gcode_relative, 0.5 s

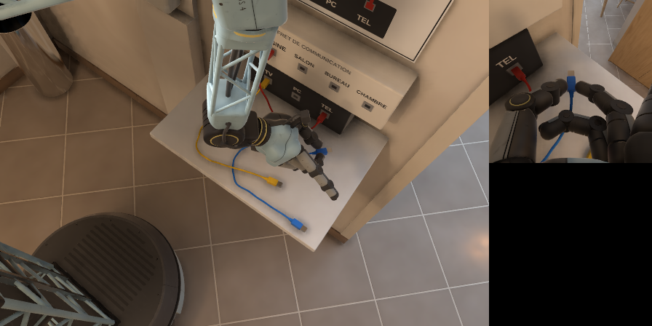R 611 -434 960, 55 -56 -62, -72 -69 -3, 11, tips 0 -17 176, 30 125 156, 0 17 176, -30 -26 120. Camera 163 -539 1780, 35 24 -91, 60 -80 2

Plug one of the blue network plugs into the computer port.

G91 G1 X25.1 Y21.5 Z7.0 A0.1 B-0.4 C19.6 S0.0
